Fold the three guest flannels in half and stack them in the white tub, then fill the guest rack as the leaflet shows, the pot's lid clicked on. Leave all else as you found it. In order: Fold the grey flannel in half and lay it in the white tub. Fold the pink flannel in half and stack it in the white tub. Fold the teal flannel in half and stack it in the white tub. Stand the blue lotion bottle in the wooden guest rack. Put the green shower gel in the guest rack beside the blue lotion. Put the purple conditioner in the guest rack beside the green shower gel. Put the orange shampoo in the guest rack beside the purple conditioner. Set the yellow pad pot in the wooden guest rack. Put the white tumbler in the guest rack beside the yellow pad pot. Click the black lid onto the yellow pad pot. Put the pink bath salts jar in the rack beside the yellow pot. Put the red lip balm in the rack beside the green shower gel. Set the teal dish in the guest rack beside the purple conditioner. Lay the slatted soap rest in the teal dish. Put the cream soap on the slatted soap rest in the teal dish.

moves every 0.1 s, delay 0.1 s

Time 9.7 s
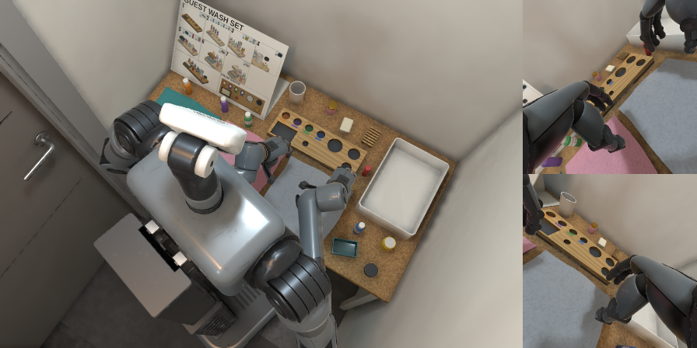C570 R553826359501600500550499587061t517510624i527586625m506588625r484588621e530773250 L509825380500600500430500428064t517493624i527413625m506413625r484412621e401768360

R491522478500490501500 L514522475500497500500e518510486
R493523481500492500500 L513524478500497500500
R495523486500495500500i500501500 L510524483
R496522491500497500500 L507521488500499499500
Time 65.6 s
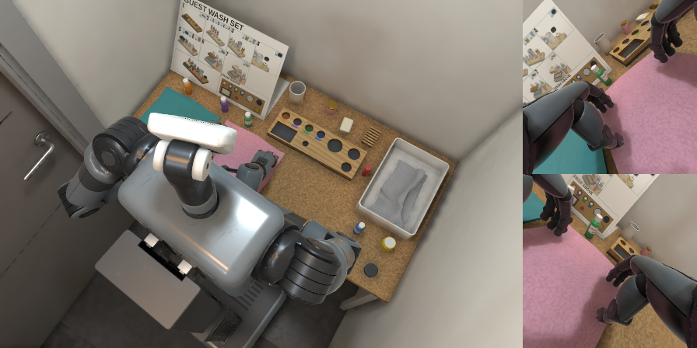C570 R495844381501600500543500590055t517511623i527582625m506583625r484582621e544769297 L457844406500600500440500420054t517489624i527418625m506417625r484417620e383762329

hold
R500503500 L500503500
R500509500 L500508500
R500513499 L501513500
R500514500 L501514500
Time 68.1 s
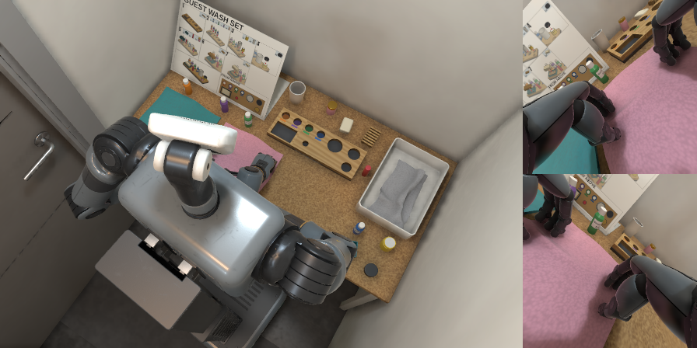C570 R495849381500600500543500590035t516521624i525568625m506576624r486568621e542770297 L458849406501600501440501420030t516476624i526430625m506429625r486433621e386764329

Rt503528490i499482494m500484497r500496500 L498502499t503469488i498521494m500513497
Rt503531488i498481494m500485496r500497500 Lt502480492m500510497r500503500
Ri499487495m500488497r500496500 L499501500500500501500t502487495m500506499r500503500
Rt502515494i499490497r500496500 L499502499t501491497i499510498r500504500
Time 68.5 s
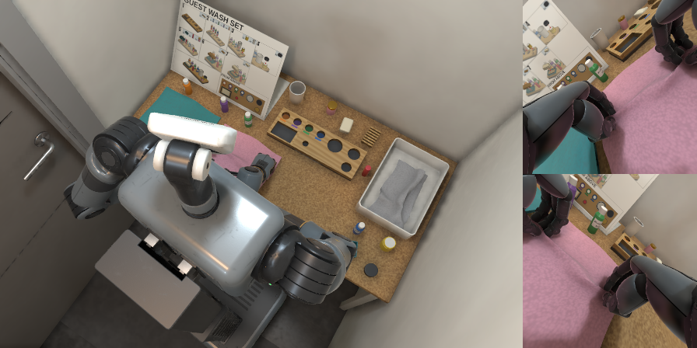C570 R495850382500600500543500590004t518540619i524557622m506564623r486562621e542770297 L457849406500600500440500420001t518456618i525440622m506438622r486437621e386764329

Rt501511496i499491497r500496500 Lt501496499i499508499m500503500r500504500
R501502500t501506499i499493499m500494499r500496500 Lt500500501i500505499r500504500
Rt500502500i500495499r500496500 L499503500t500502501i500504499m500502500r500504500
Rt500499501i500497500m500496500 Lt500503502i500502500
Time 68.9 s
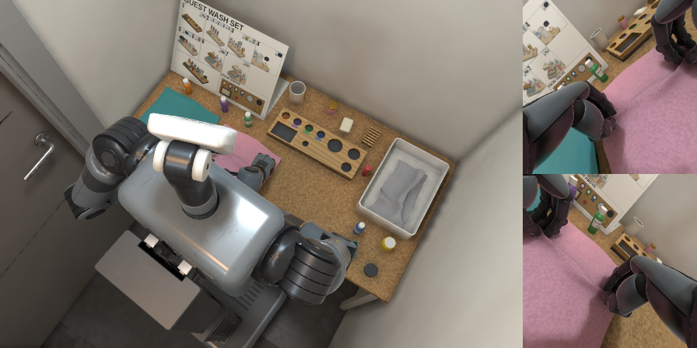C570 R495850382500600500543500591003t518540620i524556623m506563624r486558621e542770297 L457849406500600500440500420001t518458620i525441623m506439623r486441621e386764329

Rt500498501i500499500r500497500 Lt500505502i500501500m500501501
Rt499496502 L499502499t500505502i500500501m500500501
Rt499496502i500500501m500497500
Rt500496502i500501501 Lt499504501r500501500
Rt500497501r500499500
Rr500498500
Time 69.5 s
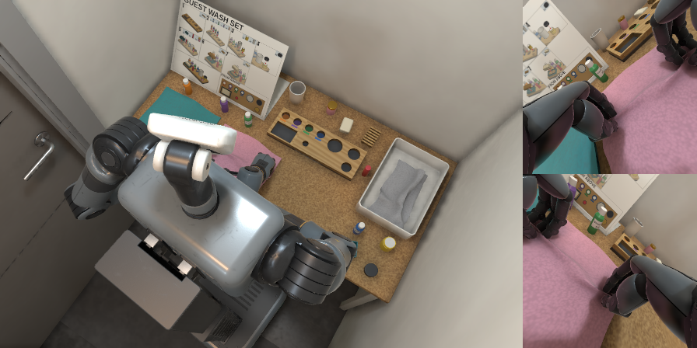C570 R495849382501600500543500591008t517533623i524555624m506561625r487554621e542770297 L457849406500600500440500420007t517465622i525442624m506439624r487445621e386764329

Rm500497500 Li500499500
R500502498 Lt500502501
R501497498t500495501i501506501m500502500r500504500
R503490498t500490501i501514501m500509500r499514500 Lt500502501
R507481498500501500500t500487501i502518501m500513500r498519500
R511475498500502500500i501514500m500512500r499513499
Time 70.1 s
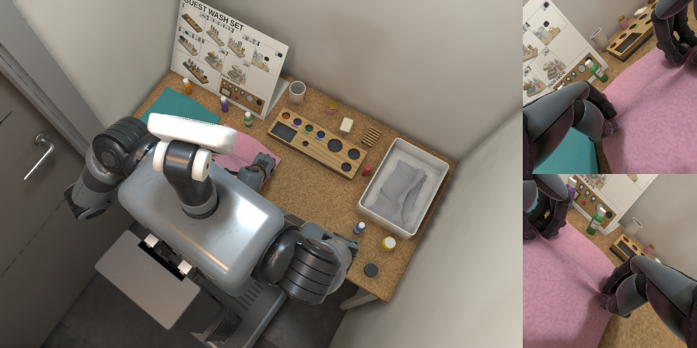C570 R495847381500600500543500590017t517529623i525561624m506564625r486558621e543770296 L457849406500600500440500420007t517465623i525442624m506439624r487445621e386764329

R517475496500503500500i501508500r499510500
R524476495500505500500e521493490
R530478493500506500500e523491488
R534480493500506500500r500501500
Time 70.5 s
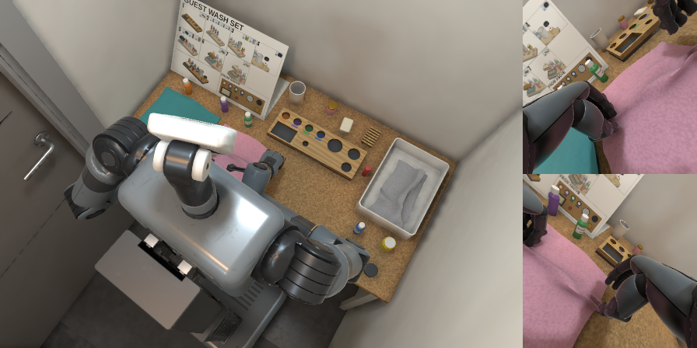C570 R504835379500600500548500588039t517519624i526575625m506575625r485575621e553767290 L457849406500600500440500420007t517465623i525442624m506439624r487445621e386764329

R536482492500506500500
R537482492499507500500
R537482492499507500500e519488485
R537483492500507499500e520487485
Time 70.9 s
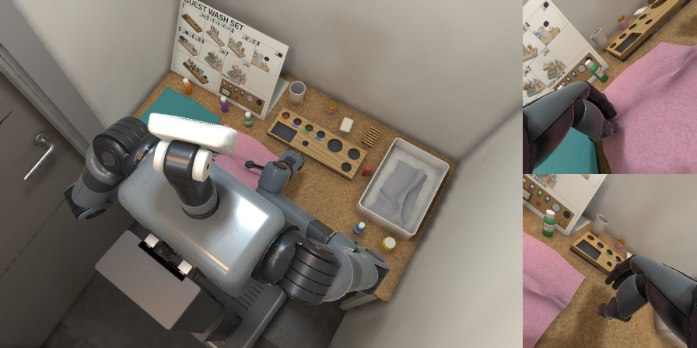C570 R518828376500600500555500583040t517519624i526575625m506575625r485575621e559764284 L457849406500600500440500420007t517465623i525442624m506439624r487445621e386764329

R537483492500507499500e518487485
R536483492500507500500
R532484493500506500500
R527487494500505500500
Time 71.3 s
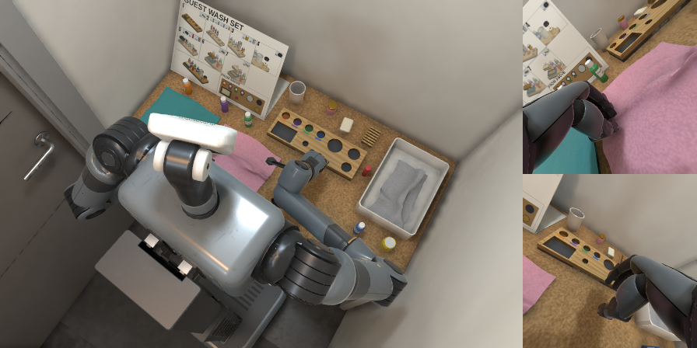C570 R534820372500600500564500577040t517519624i526575625m506575625r485575621e567758277 L457849406500600500440500420007t517465623i525442624m506439624r487445621e386764329

R520491496499504500500
R513494498
R506497499500501499500
hold
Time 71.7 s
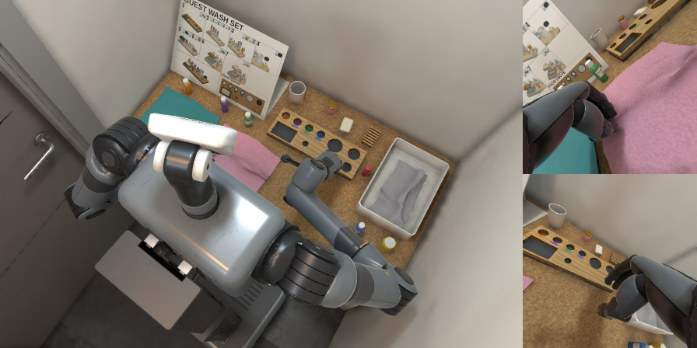C570 R543816370499600500568500573040t517519624i526575625m506575625r485575621e571755273 L457849406500600500440500420007t517465623i525442624m506439624r487445621e386764329

hold
hold
hold
Re493507495
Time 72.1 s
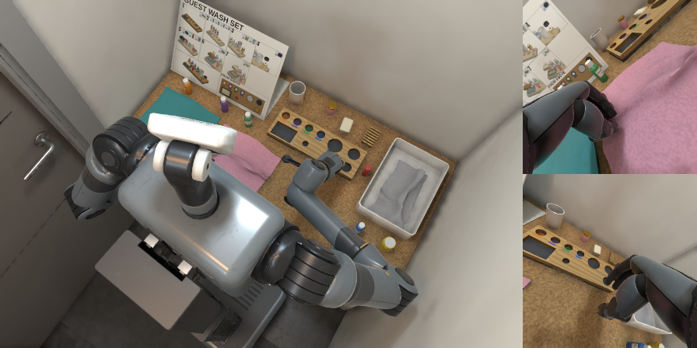C570 R544816370500600500568500573040t517519624i526575625m506575625r485575621e571755273 L457849406500600500440500420007t517465623i525442624m506439624r487445621e386764329

Re482516489
Re476521486
R500500500e473521487
Re475518489
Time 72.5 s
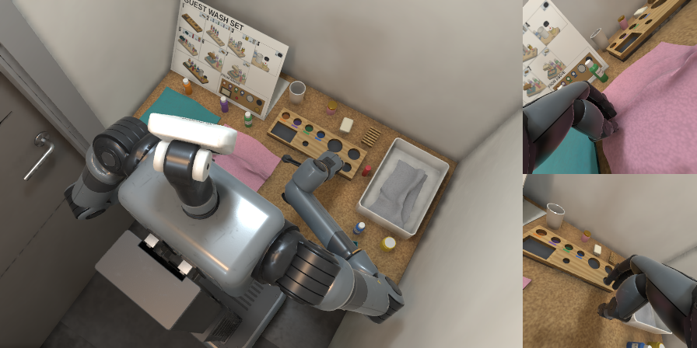C570 R543816370500600500568500573040t517519624i526575625m506575625r485575621e564760269 L457849406500600500440500420007t517465623i525442624m506439624r487445621e386764329

hold
hold
hold
R507501499500501500500
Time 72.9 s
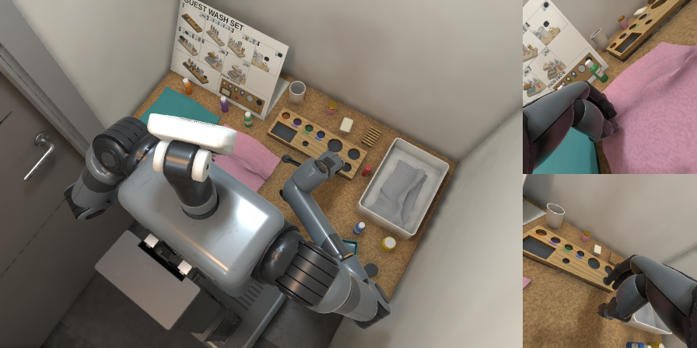C570 R544816370500600500568500573040t517519624i526575625m506575625r485575621e558765266 L457849406500600500440500420007t517465623i525442624m506439624r487445621e386764329

R515501498500503500500
R522502497500504500500
R528502496500505500500
R534503495500506500500
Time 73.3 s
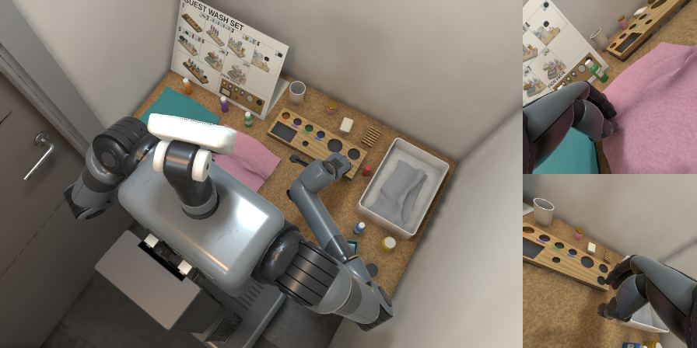C570 R553816369500600500572500569040t517519624i526575625m506575625r485575621e560763264 L457849406500600500440500420007t517465623i525442624m506439624r487445621e386764329

R537503495500507500500
R539503494500507500500
R538503494500507500500
R538503494500507500500
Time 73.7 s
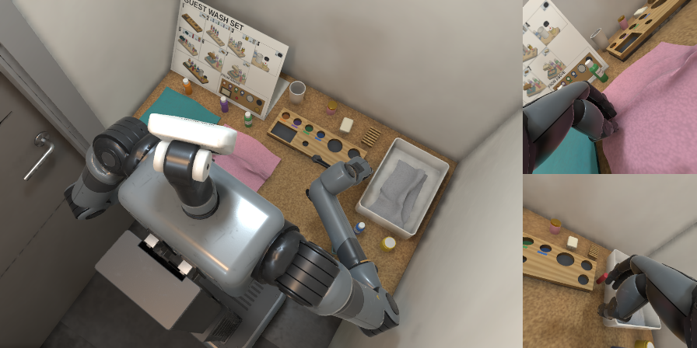C570 R569818366500600500579500561040t517519624i526575625m506575625r485575621e563761261 L457849406500600500440500420007t517465623i525442624m506439624r487445621e386764329

R538503495500507500500e508492498
R538504495500506499500e508492500
R537506495500506499500e506494500
R533510495500505500500e504497502
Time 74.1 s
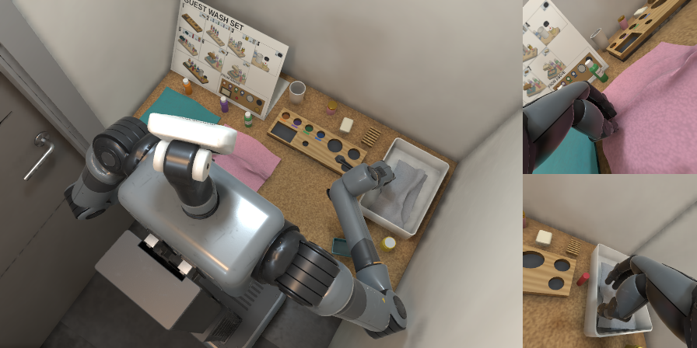C570 R586820364500600500584500554040t517519624i526575625m506575625r485575621e565758260 L457849406500600500440500420007t517465623i525442624m506439624r487445621e386764329

R531513496500504500500e503498503
R527519497500504499500e501501505
R523524498500503499500
R517529498
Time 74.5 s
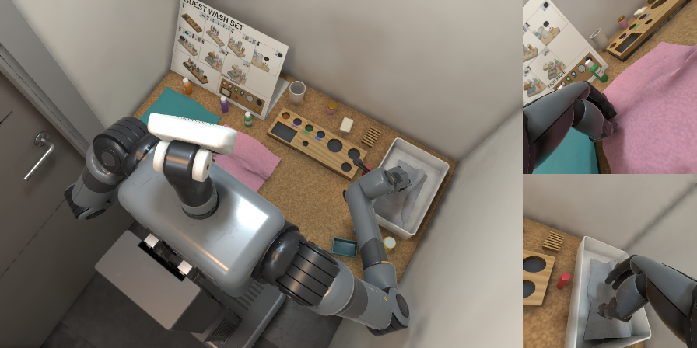C570 R598828362500600500587500549040t517519624i526575625m506575625r485575621e566758263 L457849406500600500440500420007t517465623i525442624m506439624r487445621e386764329

R513531499
R508530499
R504527500
R502520500
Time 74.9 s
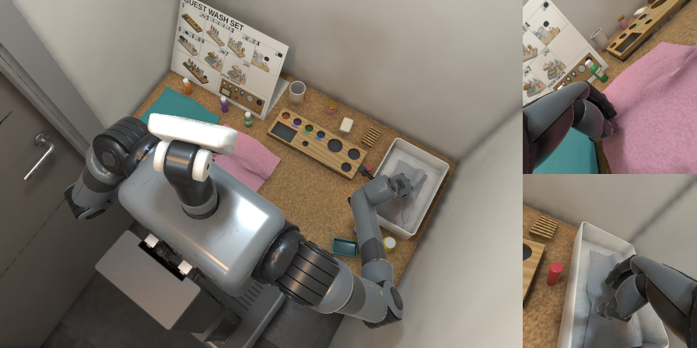C570 R602841362500600500587500549040t517519624i526575625m506575625r485575621e563761267 L457849406500600500440500420007t517465623i525442624m506439624r487445621e386764329

R501513500
R501506500
hold
hold
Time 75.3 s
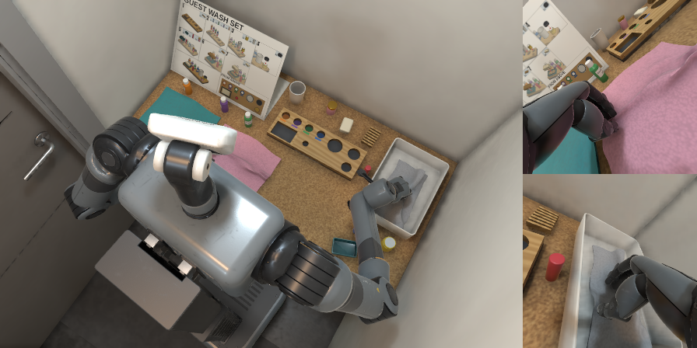C570 R603844362500600500587500549040t517519624i526575625m506575625r485575621e562762268 L457849406500600500440500420007t517465623i525442624m506439624r487445621e386764329

hold
R499503500
R499507500
R499508500
R499507500
R499504500
